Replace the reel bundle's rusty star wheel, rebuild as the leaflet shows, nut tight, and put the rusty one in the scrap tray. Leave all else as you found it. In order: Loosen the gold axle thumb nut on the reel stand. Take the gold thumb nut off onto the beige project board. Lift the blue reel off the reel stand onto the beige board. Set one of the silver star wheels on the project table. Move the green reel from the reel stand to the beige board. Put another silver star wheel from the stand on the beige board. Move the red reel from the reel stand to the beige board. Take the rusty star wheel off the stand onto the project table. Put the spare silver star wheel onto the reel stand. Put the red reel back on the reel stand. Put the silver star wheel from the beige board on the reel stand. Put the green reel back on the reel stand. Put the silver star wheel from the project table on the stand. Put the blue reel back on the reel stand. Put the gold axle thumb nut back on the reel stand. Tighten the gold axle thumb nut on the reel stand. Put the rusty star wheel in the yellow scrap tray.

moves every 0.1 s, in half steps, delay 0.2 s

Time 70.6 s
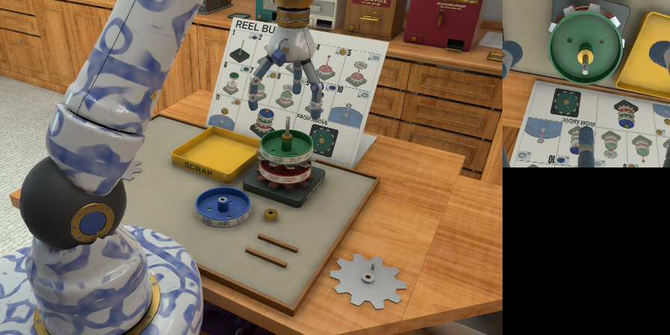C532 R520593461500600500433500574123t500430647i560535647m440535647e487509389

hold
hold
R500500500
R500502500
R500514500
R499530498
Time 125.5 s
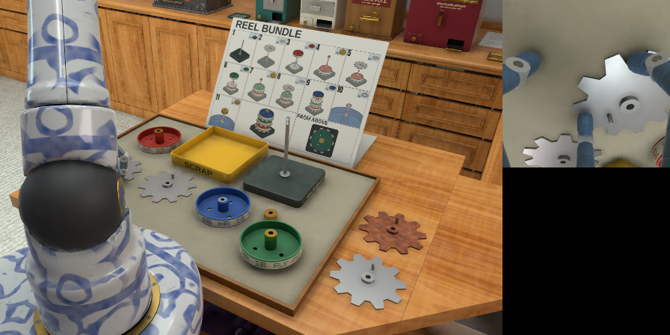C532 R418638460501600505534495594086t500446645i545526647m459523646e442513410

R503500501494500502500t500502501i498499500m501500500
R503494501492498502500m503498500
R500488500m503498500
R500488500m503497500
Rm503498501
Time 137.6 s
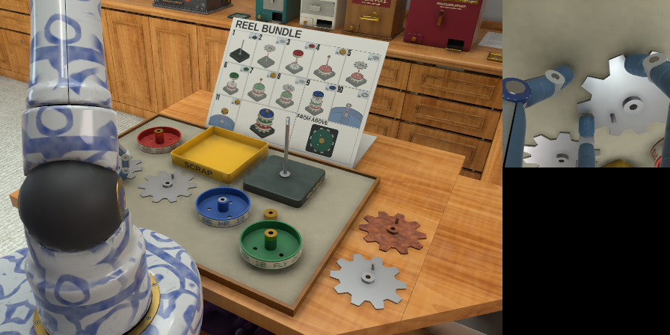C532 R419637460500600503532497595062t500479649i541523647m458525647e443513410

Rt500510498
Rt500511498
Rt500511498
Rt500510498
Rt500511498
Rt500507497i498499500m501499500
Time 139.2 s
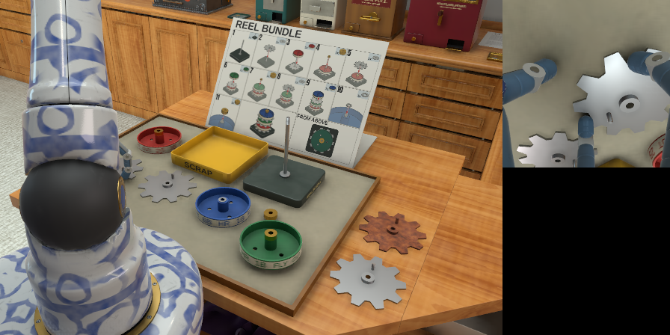C532 R419637461501600505532495595080t500457646i544525647m455525647e443514410

Rt500492499m499502500
R500500500498500501500t500512502i493497499m507496499
R503496501492500502500t500524502i484491498m516491498
R501490502490498503500t500531501i476486495m525486495
R500486500t500505501i505503500m495503500
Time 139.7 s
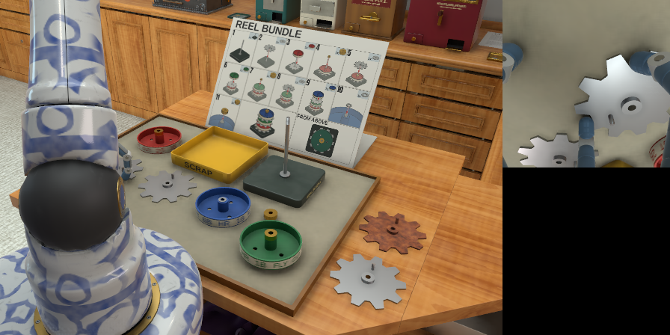C532 R419638460501600504532496595097t500433644i545526647m455526647e442514410

R499488498i508507501m492507501
R499494498i509510501m490510501
Ri506505500m494505500
Ri501501500m499501500
hold
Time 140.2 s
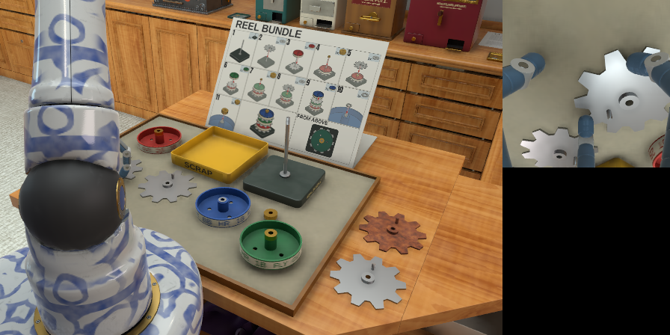C532 R419635460499600500531500595086t500449646i544526647m456525647e445514410

R499504498i499499500
R499512498m501499500
R499514498
hold
hold
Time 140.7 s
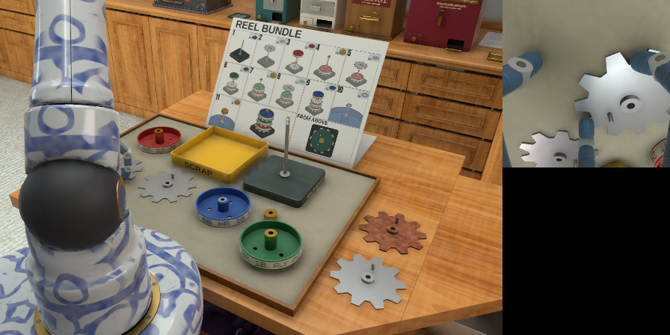C532 R419637460499600500531500595089t500448646i546527647m454526647e444514411

Rt500501500
Rt500505500i496498500m504498500
R500502500
Rt500505500i496498500m504498500
Rt500505500i496498500m504498500
Rt500505500
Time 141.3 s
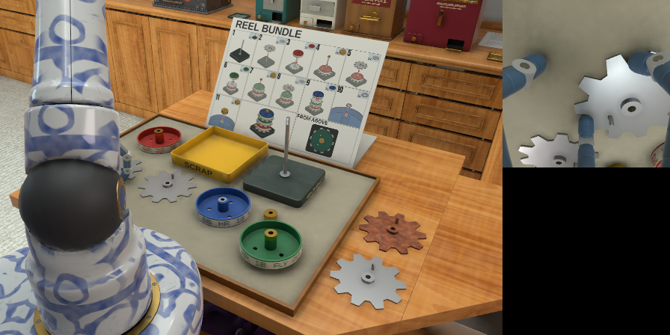C532 R419638460499600500531500595083t500452646i544525647m457525647e444515412

Rt500505500i496498500m504498500
R500502500t500505500i496498500m504498500
Rt500505500i496498500m504498500
Rt500505500i496498500m504498500
Rt500505500i496498500
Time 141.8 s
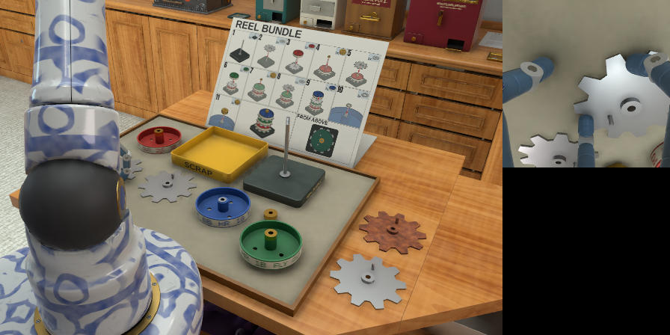C532 R419638460500600500531500595075t500459646i542524647m458524647e444515412

Rt500505500i496498500m505498500
Rt500505500i496498500m501500500
Rt500505500i496498500
Rt500505500i500500499
R502502499t500505500i500500499
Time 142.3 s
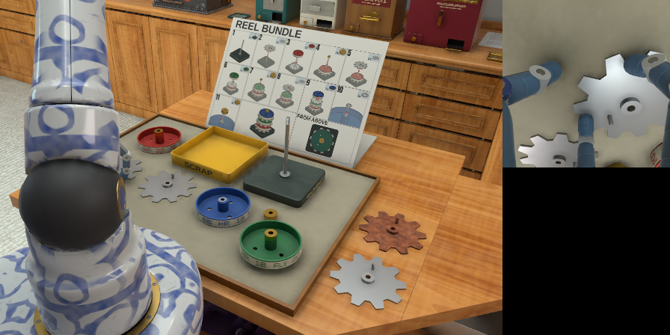C532 R419638460500600500531500595068t500467646i540523647m459523647e444515412

Rt500505500i501500500
Rt500504500
Rt500504500
Rt500504500
R500502500502500499500t500504500
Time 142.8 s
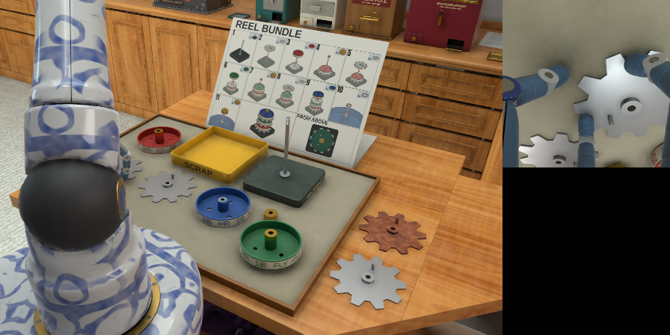C532 R419638460500600500531500595064t500474646i541523646m459523646e444515412

R499502498504500499500t500504500
R499502498504500499500t500504500
R500502500504500499500t500504500
R501504502504500499500t500505500
R501504502504500499500t500505500
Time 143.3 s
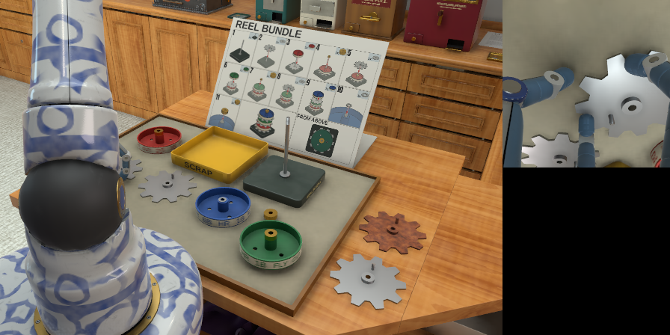C532 R419638460500600502532498595061t500478647i541524647m459524647e443514411

R501506502504500499500t500506500
R501506504t500506499
Rt500507499
Rt500507499
hold
Rt500508499
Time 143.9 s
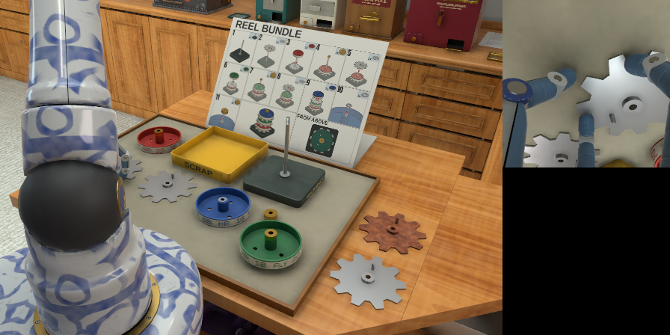C532 R419637459501600504531496595059t500481648i541523647m459524647e443513410

Rt500509498
hold
Rt500510498
Rt500507499
Rt500507499
Rt500508499
Rt500509498
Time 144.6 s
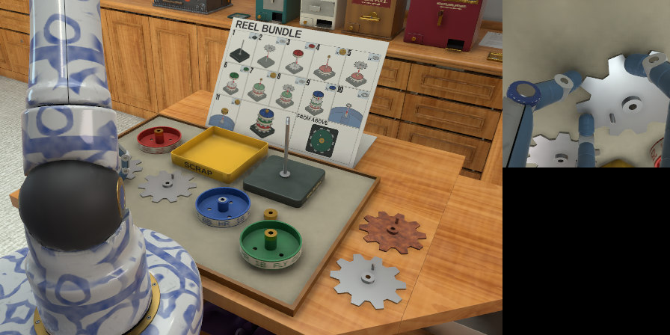C532 R419637459501600504531496595056t500487648i541523647m459524647e443513410

Rt500510495i491495499m509495499
Rt500517490i481489496m519489496
Rt500518489i475486493m524486493
Ri475487493m525487493
R501500502502500499500t500517490m525486492
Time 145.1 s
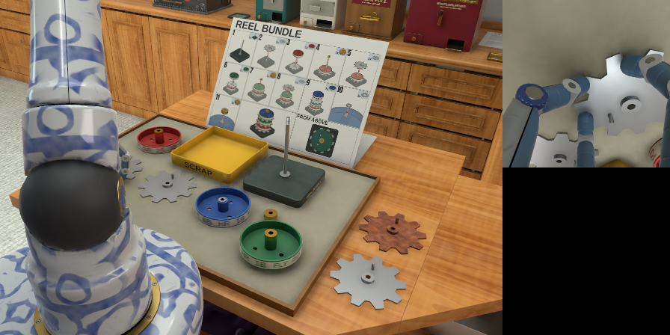C532 R419638460501600504532495595045t500495645i539521646m462521646e442513410

R501496502504500499500
R500486500504500499500
R499472498
R502450499
R511430501500496500500
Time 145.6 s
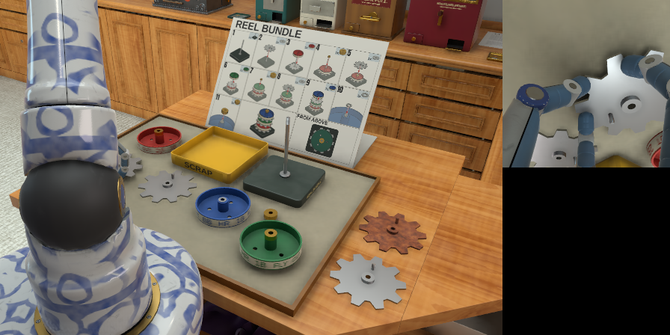C532 R419636460502600507532493595045t500496645i538522647m462522647e442512409

R537418498500484500500
R566416497500472500500
R592428498500462500500
R609442498500456500500
R617456498499454498500
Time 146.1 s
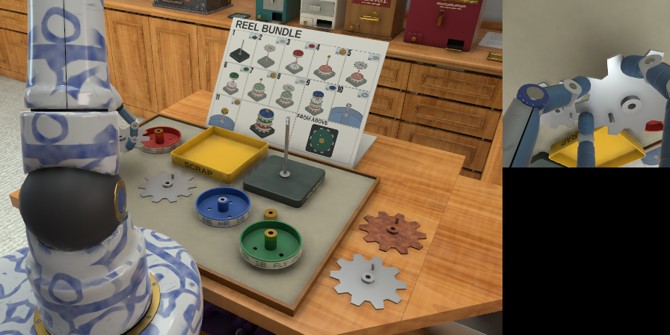C532 R429617460500600507518493598045t500496645i538522647m462522647e449504397

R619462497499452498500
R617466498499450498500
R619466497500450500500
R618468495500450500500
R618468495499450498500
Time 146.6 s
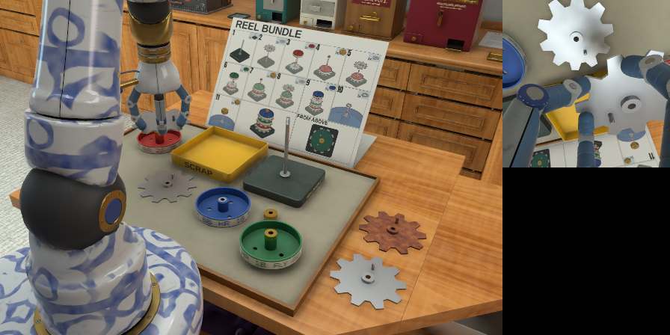C532 R459606460498600507474492596045t500496645i538522647m462522647e461500387

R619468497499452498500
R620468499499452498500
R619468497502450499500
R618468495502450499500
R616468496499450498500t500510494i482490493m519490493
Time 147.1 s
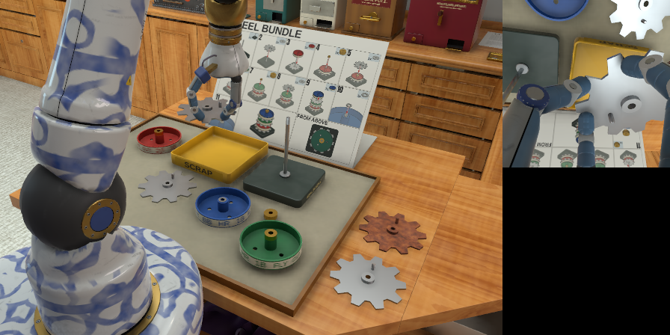C532 R491597459495600505435493576045t500496645i538522647m462522647e472501385

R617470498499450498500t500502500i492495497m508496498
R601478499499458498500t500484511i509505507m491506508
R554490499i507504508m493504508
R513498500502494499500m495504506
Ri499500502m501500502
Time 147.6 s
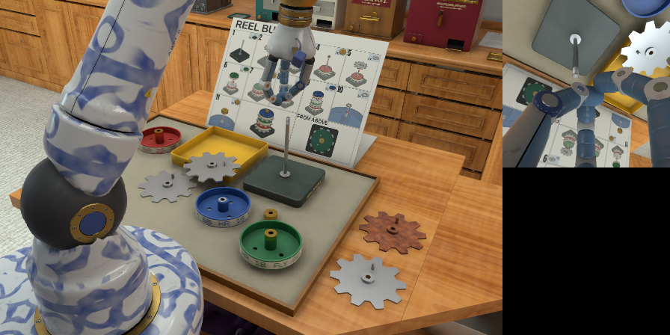C532 R519590458493600503410493543013t500505641i517509643m483509643e485507386

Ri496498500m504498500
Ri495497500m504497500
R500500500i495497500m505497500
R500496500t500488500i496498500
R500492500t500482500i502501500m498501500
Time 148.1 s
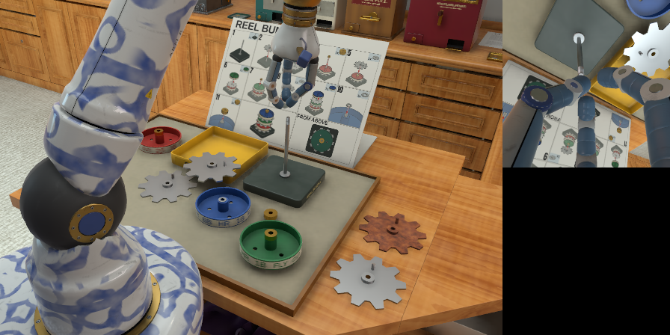C532 R519590458493600504410492542013t500496647i517510647m483510647e486507386

R500488500t500479500i508505500m491505500
R500488500t500480500i513508500m486508500
R500490500t500481500i516509500m484509500
Rt500481500i517510500m483510500
Rt500482500i517510500m483510500
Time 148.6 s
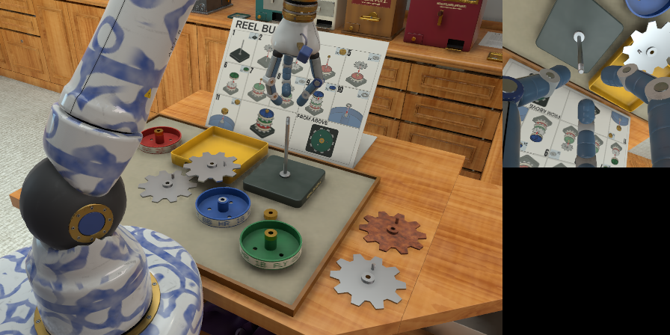C532 R519588458493600504410492542039t500472647i523514647m476514647e486507386

Rt500485500i514508500m486508500
hold
hold
R491508497500508500500t500498499
R477516495500520500500t500494500i506504500m494504500
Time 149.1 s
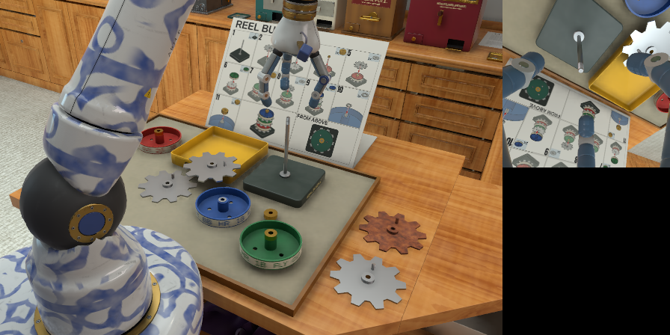C532 R519588458493600504410492542085t500449647i543525647m456525647e486507386

R460526492499538498500t500492500i508504500m492504500
R444538489497552499500t500493500
R430548485497564499500
R422554485497572499500
R417558483497576499500
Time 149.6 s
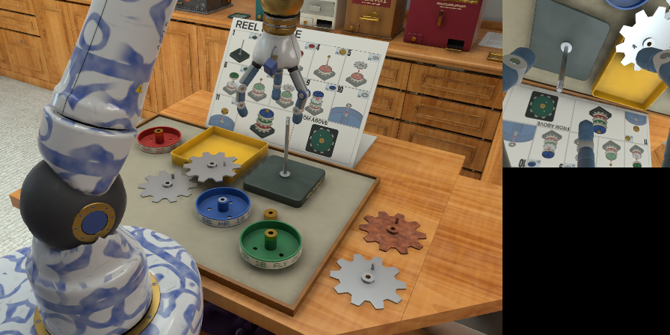C532 R510595456495600505427493568102t500441647i551529647m449529647e481504385

R417558483496576499500
R419556482496576499500
R419556484496576499500
R426552486498570501500
R439544488498558501500
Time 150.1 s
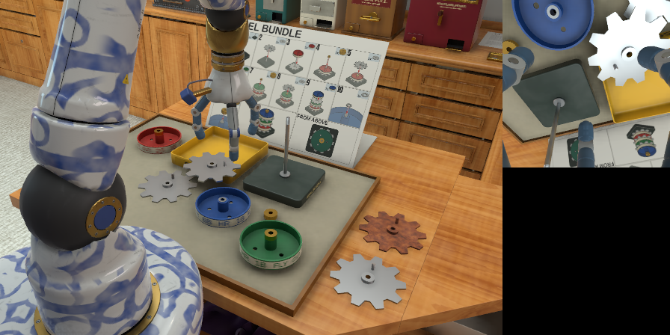C532 R488610452500600503487497599103t500440647i552529647m448529647e470501385

R457532491498544501500
R468520493498530501500
R484510497
R496502499501504502500
R500500500
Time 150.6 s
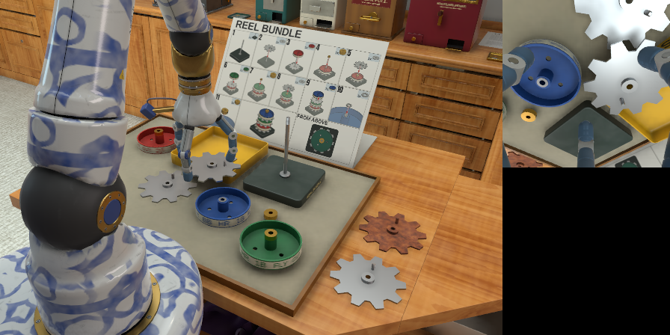C532 R475619449501600501529499596103t500440647i552529647m448529647e465501389

hold
R500502500
R500516500
R500532500
R498544501
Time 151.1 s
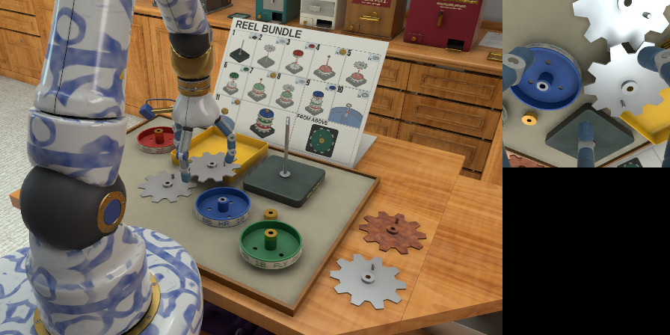C532 R475620449500600501530499595103t500440647i552529647m448529647e465501390

R498550501
R500540500
R502524499
hold
R500502500
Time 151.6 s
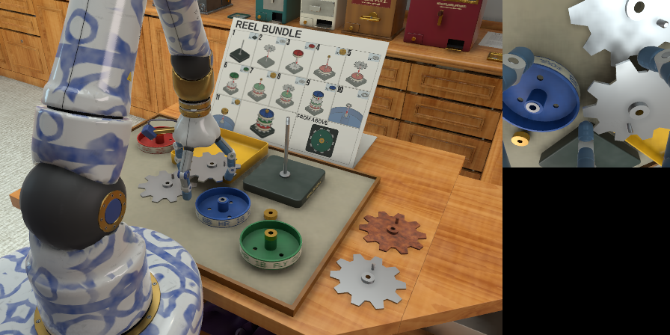C532 R475631449500600501530499595103t500440647i552529647m448529647e467505397

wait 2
R501500502t500504500i498500500m502500500
R502502506t500505500m502499500
R502502506t500510500i491495500m509495500
R502500506t500503500i497498500m503498500
Rt500498500i500499500m501500500
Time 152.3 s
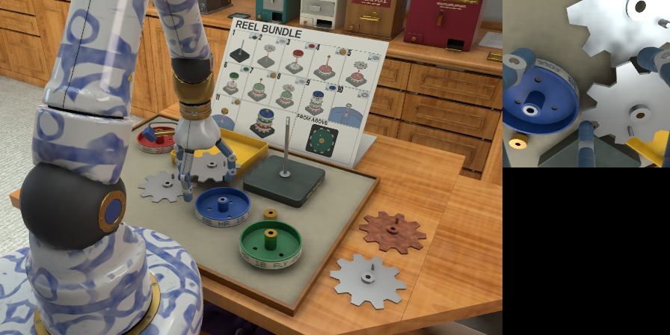C532 R475632450500600501530499595100t500443647i551530647m449529647e468506398

R501500502t500502500i495497500m506497500
R501500502t500510499i486492498m515492498
R501500504t500513499i484491498m516491498
Rt500513499i481490497m518490497
Rt500509499i481492497m519492497
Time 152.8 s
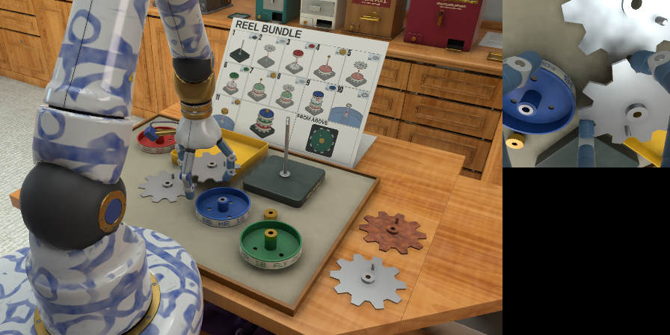C532 R475632451500600501530499595086t500449647i545525647m456525647e468507398

Rt500506499i481493497m519493497
hold
hold
hold
hold
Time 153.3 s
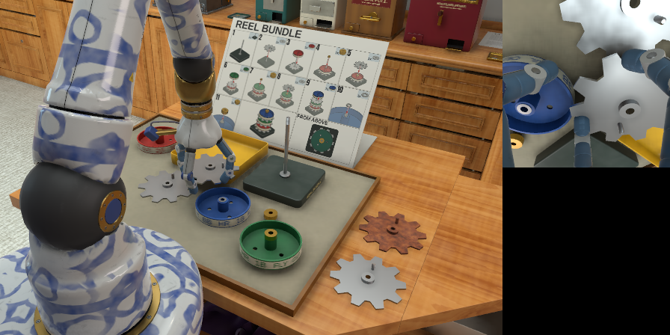C532 R475632451500600501530499595070t500463645i543518646m458518646e468507399

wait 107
Rt500503499i477494495m523493495
Rt500507498i472491493m528491493
Rt500508498i471490492m528490492
Rt500505499
Rm528493493
Ri472494493
hold
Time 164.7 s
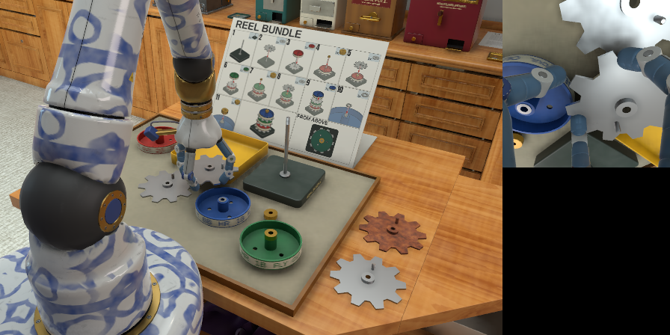C532 R475632451500600501530499595062t500471643i542514646m458514646e468507399

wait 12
R500500500504500499500
R499500498506500498500
R499500498508500498500
R500502500508500498500
R499502498508500498500
R499500498506500498500
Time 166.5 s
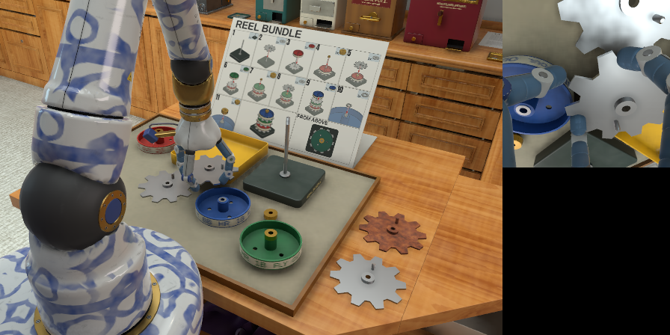C532 R476632451501600506530494595062t500471643i543513646m458513646e467506397

R500498500504500499500
R500500500
hold
hold
hold
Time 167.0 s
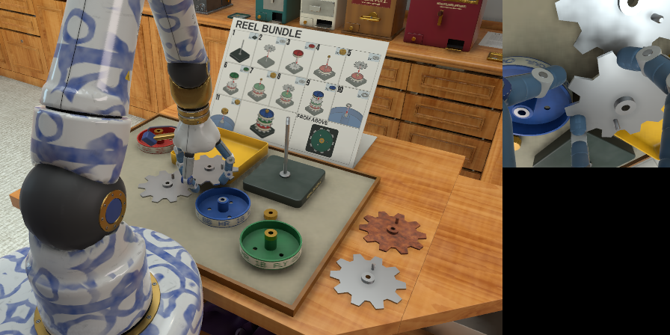C532 R475632451503599510530490595062t500471643i542514646m458513646e466505396

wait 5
R500498500498500501500t500504498i467492490m533492490
Rt500509497i461489487m538489487
R500500500498500501500i460488486m539489486
R500500500498500501500
Rm540490486
R500500500498500501500
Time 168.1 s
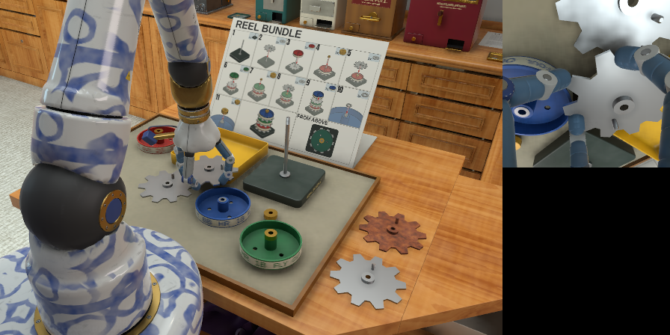C532 R475632451502600509530491595058t500476641i542511645m458511645e467505397

hold
Rm540491486
Ri460491486
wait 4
R500498500
R500494500
R500490500
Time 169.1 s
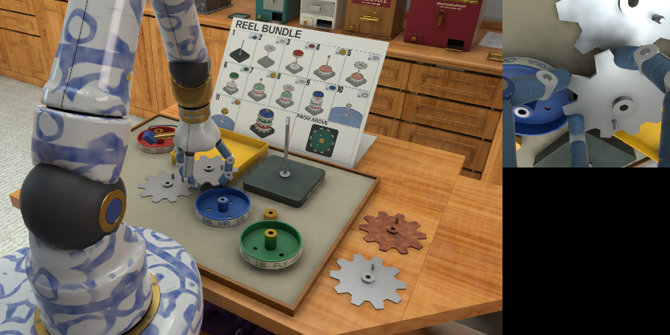C532 R475632451502600508530492595058t500476642i542511645m458511645e467506397

R500488500i460492486
hold
hold
R500498500
hold
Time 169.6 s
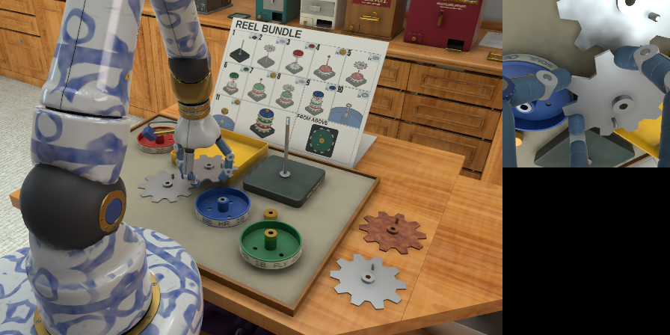C532 R475630451502600507530492595058t500476642i542511645m458511645e466505396

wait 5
R500490500
R499476498
R500458500m540492486
R502444499
R506434500502498499500
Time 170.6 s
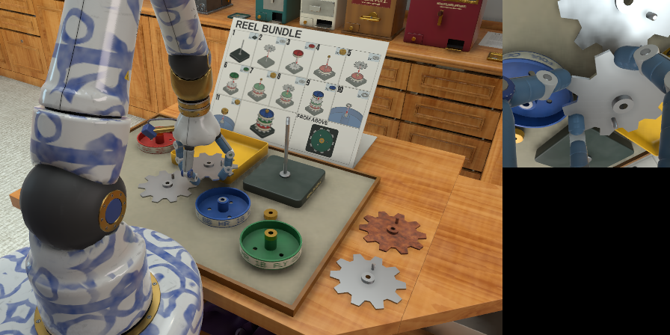C532 R475628451502600507530493595058t500476642i542511645m458511645e466504394

R513426500500492500500
R527426500500482500500
R547434502502474499500
R561444501502468499500
R570452501502462499500
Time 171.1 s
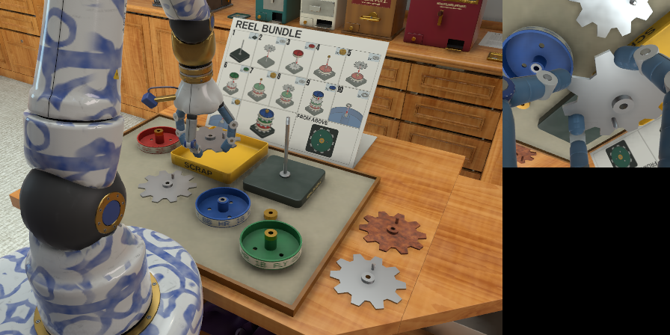C532 R478611451502600508524492597058t500476642i542511645m458511645e463499383

R574460501502458499500
R577464503502456499500
R578470502502456499500
R578472502504456501500
R578474502504456501500i460493486
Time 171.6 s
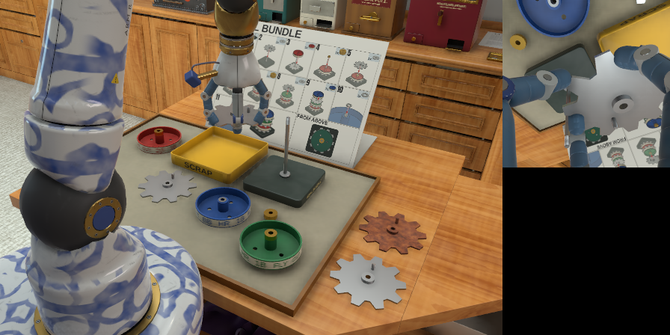C532 R496599452498599510489490599058t500476642i542511645m458511645e468498380

R580476501504456499500
R578482502502456499500
R574490501503458501500i460492486
R561508501503464501500
R545522502502474499500
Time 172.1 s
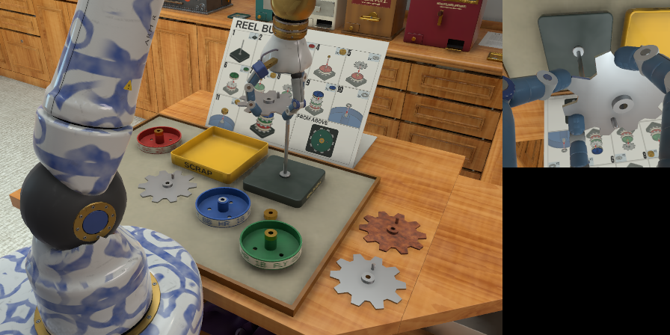C532 R517592452493599511450487586057t500476641i542511645m458511645e479502382

R525526500502486499500
R510522499
R502512499
hold
hold
